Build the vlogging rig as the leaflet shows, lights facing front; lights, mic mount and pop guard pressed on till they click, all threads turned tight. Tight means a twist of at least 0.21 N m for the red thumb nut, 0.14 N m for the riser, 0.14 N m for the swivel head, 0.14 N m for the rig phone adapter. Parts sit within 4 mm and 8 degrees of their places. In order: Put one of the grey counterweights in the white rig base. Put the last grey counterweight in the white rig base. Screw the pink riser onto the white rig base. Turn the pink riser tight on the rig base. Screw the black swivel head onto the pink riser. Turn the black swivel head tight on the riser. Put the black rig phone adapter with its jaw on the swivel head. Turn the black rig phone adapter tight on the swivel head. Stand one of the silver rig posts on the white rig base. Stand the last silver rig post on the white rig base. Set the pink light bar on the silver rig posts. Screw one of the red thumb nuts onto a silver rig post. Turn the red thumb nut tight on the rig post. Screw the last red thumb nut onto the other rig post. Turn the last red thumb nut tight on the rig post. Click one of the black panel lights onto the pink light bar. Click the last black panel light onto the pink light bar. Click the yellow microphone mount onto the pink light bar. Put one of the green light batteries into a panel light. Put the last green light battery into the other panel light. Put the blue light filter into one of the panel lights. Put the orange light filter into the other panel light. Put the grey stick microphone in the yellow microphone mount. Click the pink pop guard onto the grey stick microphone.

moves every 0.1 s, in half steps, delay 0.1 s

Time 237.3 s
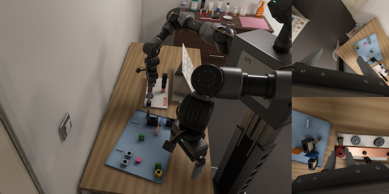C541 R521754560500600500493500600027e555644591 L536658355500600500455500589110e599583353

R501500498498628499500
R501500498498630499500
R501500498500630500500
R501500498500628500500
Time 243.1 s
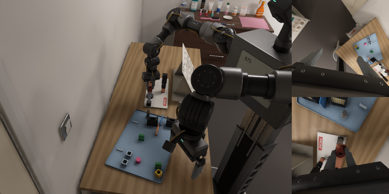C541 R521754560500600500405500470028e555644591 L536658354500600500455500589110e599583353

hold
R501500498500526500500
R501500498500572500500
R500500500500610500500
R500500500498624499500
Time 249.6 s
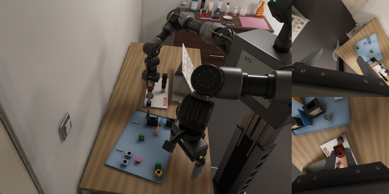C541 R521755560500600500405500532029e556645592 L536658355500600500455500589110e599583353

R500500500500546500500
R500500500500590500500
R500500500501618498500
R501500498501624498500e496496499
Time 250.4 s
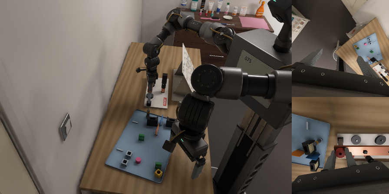C541 R521755560500600500498500600029e556645592 L536658355500600500455500589110e599583353

R501500498498624499500
R501500498498624499500
R501500498498626499500
R501500498498624499500
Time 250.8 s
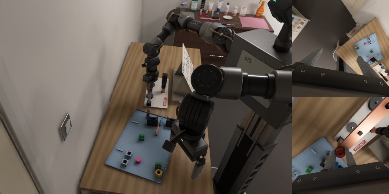C541 R521755561500600500573500568029e556645592 L536658355500600500455500589110e599583353

R501500498498624499500
R501500498498624499500
R501500498498626499500
R501500498500624500500
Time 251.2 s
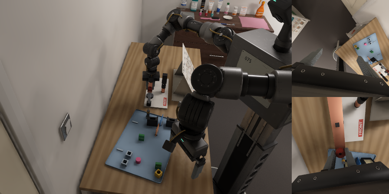C541 R521755561500600500600500491029e556645592 L536658355500600500455500589110e599583353

R499500497498624499500
R499500497498624499500
R501500498498624499500
R501500498498624499500
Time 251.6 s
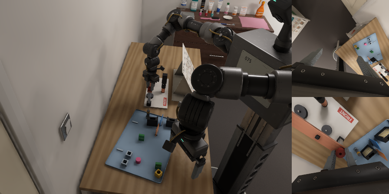C541 R521755560500600500560500420029e556645592 L536658355500600500455500589110e599583353

R500500500498624499500
R500500500498626499500
R501500498498624499500
R501500498500616500500
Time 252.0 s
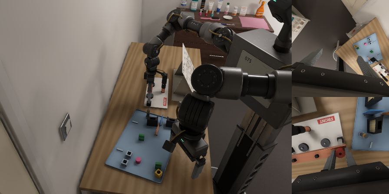C541 R521755561500600500480500402029e556646592 L536658355500600500455500589110e599583353

R501500498500578500500
hold
hold
R500500500498500499500
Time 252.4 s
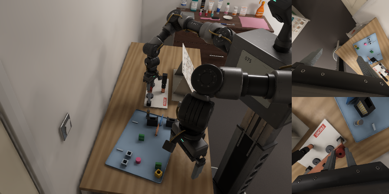C541 R521755560500600501440500420029e556646592 L536658355500600500455500589110e599583353

hold
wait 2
R501500498500500500510
hold
hold
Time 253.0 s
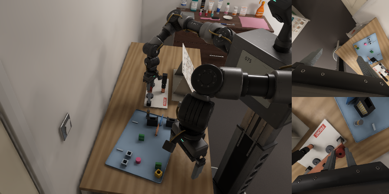C541 R521755560500600500439500420033e556646592 L536658355500600500455500589110e599583353

hold
R500498500500476500500
R500498500500430500500
R500500500499394502500
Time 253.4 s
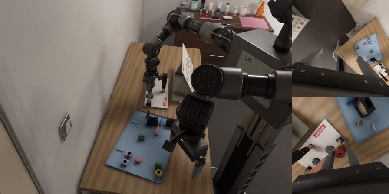C541 R521755560500600500443500418039e556646592 L536658355500600500455500589110e599583353

R500500500498378499500
R500500500500376500500
R500500500500376500500
R500500500500378500500
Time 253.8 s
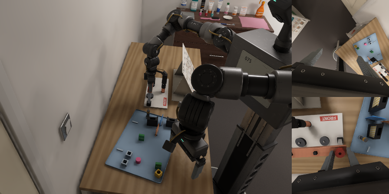C541 R521755560500600500516500401039e556646592 L536658355500600500455500589110e599583353

R500500500500378500500
R500498500499376502500
R502500501499374502500
R502500501500376500500
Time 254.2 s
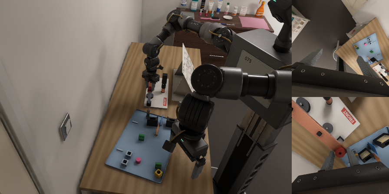C541 R521755560500600499584500445039e556646592 L536658355500600500455500589110e599583353

R500500500502376501500
R500498500500376500500
R500500500500376500500
R500500500500378500500
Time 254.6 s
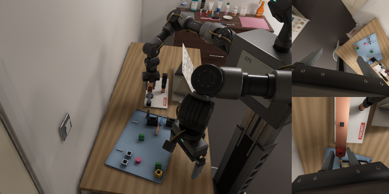C541 R521755560500600500597500526039e556646592 L536658355500600500455500589110e599583353

R501500498499376502500
R501498498499376502500
R500500500500376500500
R500500500500376500500
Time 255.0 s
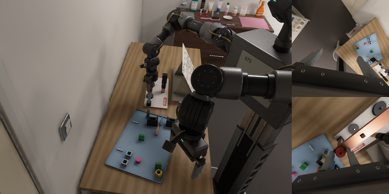C541 R521755560500600499545500589039e556646592 L536658355500600500455500589110e599583353

R500500500500376500500
R500498500499376502500
R500500500499378502500
R500500500499376502500
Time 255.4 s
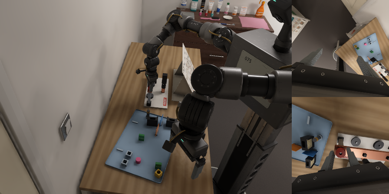C541 R521755560500600500464500593039e556646592 L536658355500600500455500589110e599583353

R500500500500376500500
R500498500500402500478
R501500498500446500500
hold
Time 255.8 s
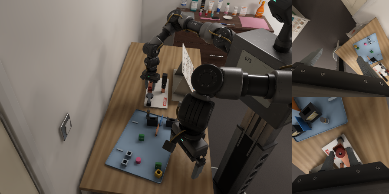C541 R521755560500600500408500540038e556646592 L536658355500600500455500589110e599583353

hold
R500500500500526500500
R500500500500570500500
R500500500500604500500
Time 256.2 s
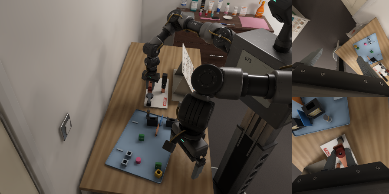C541 R521755560500600500407500537028e556646592 L536658355500600500455500589110e599583353

R502500501500618500500
R502500501500622500500
R503500499500622500500
R501500498499622497500
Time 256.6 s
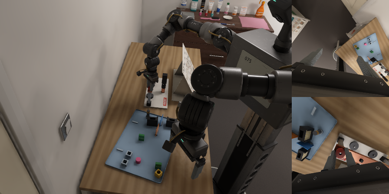C541 R521755560500600500457500590028e557646592 L536658355500600500455500589110e599583353

R501500498499622497500
R501500498498624499500e494494498
R501500498500622500500
R501500498500622500500
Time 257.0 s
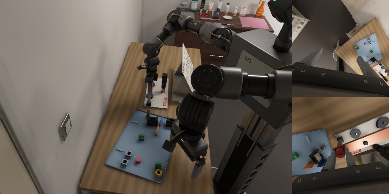C541 R521755560500600500538500593028e556646592 L536658355500600500455500589110e599583353

R501500498501624498500
R500500500500624500500
R500500500498624499500
R501500498498622499500
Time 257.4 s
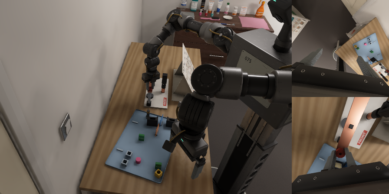C541 R521755560500600500594500535028e556645592 L536658355500600500455500589110e599583353

R501500498501622498500
R501500498501610498500
R501500498498590499500
R499500497498572499500
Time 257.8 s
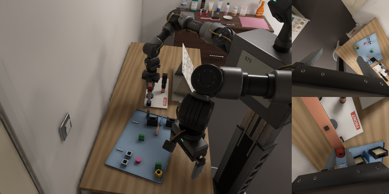C541 R521755561500600500590500457028e556646592 L536658355500600500455500589110e599583353

R501500498498566499500
R501500498498564499500
R501500498500564500500
R501500498500556500500
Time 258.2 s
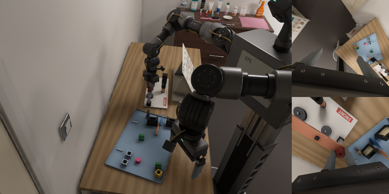C541 R521755561500600500561500421028e556646592 L536658355500600500455500589110e599583353

R499500497498542499500
R500500500500498500500
hold
hold
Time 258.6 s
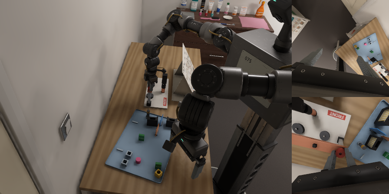C541 R521755560500600500540500408028e556646592 L536658355500600500455500589110e599583353

hold
hold
R500500500500506500500
R500500500500514500500
R500500500500520500500
